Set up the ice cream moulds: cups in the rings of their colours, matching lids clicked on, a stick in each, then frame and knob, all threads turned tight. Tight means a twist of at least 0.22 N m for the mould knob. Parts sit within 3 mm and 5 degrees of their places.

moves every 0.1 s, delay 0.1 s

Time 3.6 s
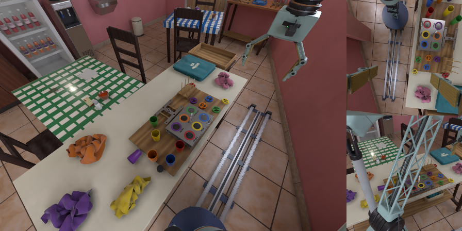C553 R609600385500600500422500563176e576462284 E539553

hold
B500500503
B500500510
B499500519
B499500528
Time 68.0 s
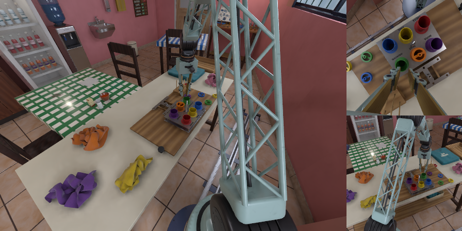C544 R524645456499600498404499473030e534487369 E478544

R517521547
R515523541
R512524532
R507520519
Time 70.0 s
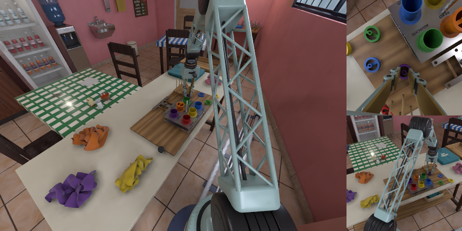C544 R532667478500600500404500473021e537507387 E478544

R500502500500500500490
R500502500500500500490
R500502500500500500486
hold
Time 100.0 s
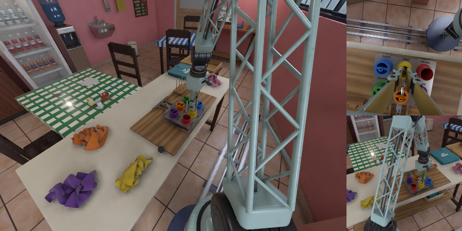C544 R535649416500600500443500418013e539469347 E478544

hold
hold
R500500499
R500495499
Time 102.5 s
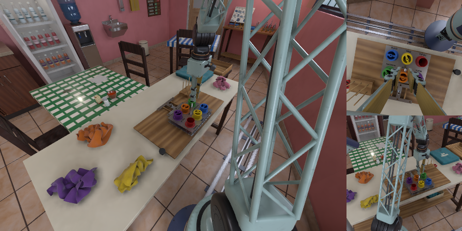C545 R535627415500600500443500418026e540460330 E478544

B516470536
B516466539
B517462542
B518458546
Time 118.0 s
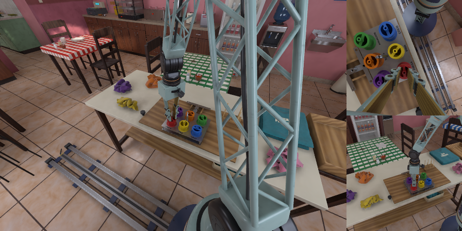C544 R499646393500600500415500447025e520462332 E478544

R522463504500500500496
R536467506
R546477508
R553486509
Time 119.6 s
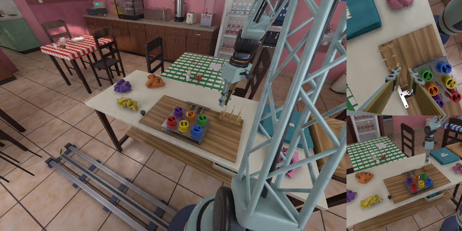C544 R583632406497600500415498447021e564460330 E478544

R514508502
R505506501
hold
hold
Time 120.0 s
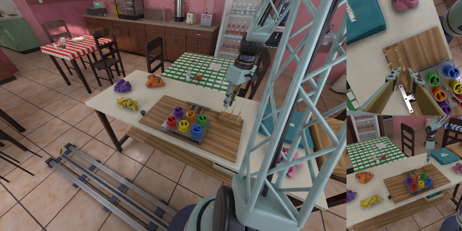C545 R587635407499600500415499447021e566462332 E478544

hold
hold
R500505500
R500511500
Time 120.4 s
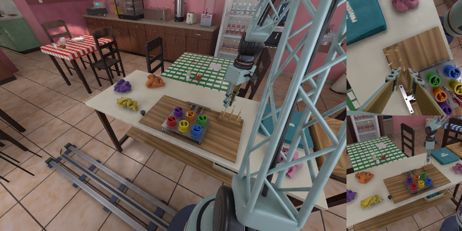C544 R587635407500600500415500447021e566461332 E478544

R500518501
R501520501
R501517501
R500511500
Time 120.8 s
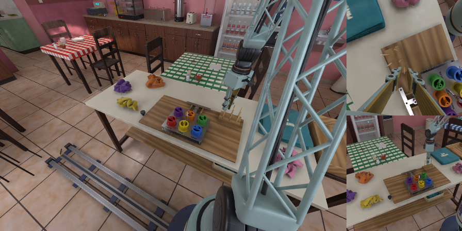C545 R587643407500600500415500447021e567464337 E478544

hold
R500501500
hold
R500501500500500500478
hold
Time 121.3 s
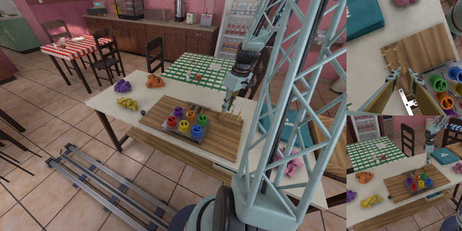C544 R587644407500600500415500447021e568466339 E478544

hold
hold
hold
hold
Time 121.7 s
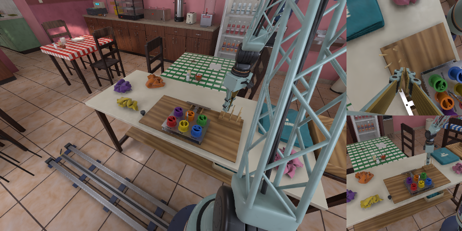C544 R587645407500600500415500447004e568466339 E478544

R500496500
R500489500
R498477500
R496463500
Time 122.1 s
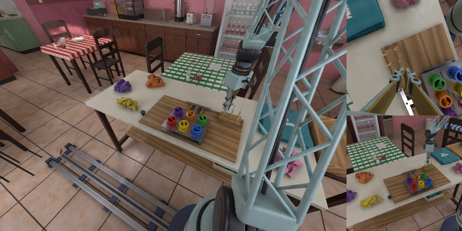C545 R587639407500600501415500447005e566463335 E478544

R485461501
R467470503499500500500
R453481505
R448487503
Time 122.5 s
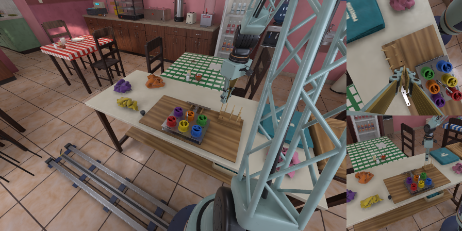C544 R574625409501600500415501447005e558458326 E478544

R447490501
R446491499
R447491497
R447491495
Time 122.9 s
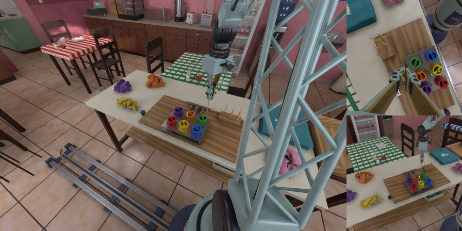C544 R553621409503600500415502447004e549456323 E478544

R448490492
R448491490
R449491487
R449491485
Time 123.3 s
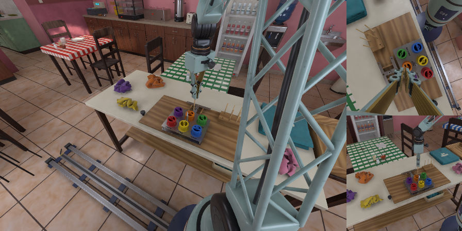C544 R531617405502600501415502447004e539454318 E478544

R449490483
R450492481
R454497481
R461504483
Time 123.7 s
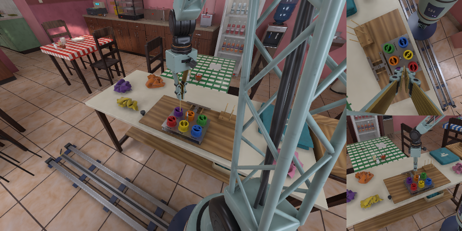C544 R509613397502600501415503447004e531451311 E478544

R473511488
R488513494
R497511499
hold
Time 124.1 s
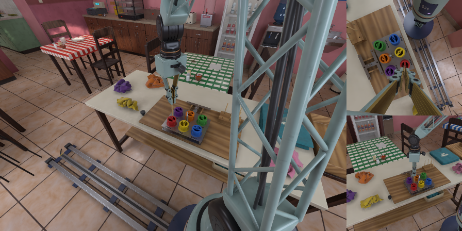C545 R499617393501600500415500447004e526452311 E478544

hold
hold
hold
R499506499
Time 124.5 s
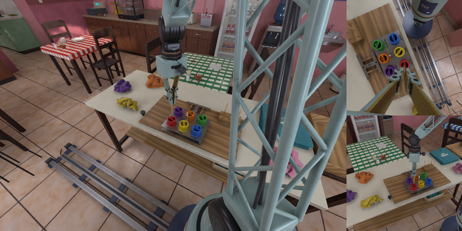C544 R499618393500600500415500447004e527452312 E478544

R498511499
R499516500
R500518500
R500526500
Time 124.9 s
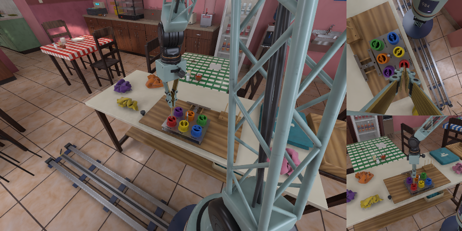C545 R499624393500600499415500447004e525454316 E478544

R500532500
R500534500
R500531499
R500522500
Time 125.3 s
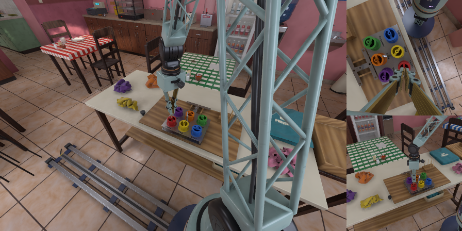C544 R499639393500600499415500447004e521459327 E478544

R501513500
R501505499
hold
hold
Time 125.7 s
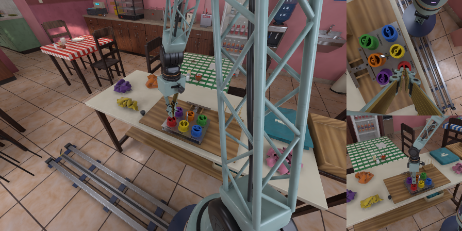C544 R499642393500600500415500447004e520460329 E478544

R500503500500500499516
hold
hold
hold
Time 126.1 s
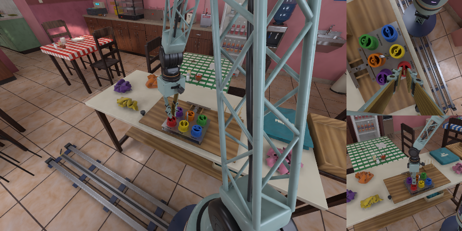C545 R499643393501600500415501447022e520461329 E478544

R500498500
R500492501
R501483501
R505469501
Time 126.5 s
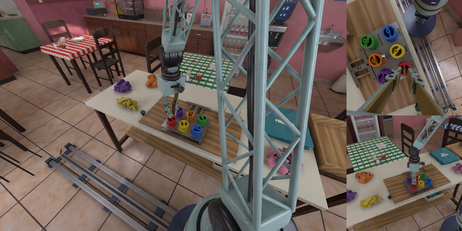C544 R499639393501600501415501447022e521459326 E478544

R513462503
R530472507
R544490513499500500500
R552500515
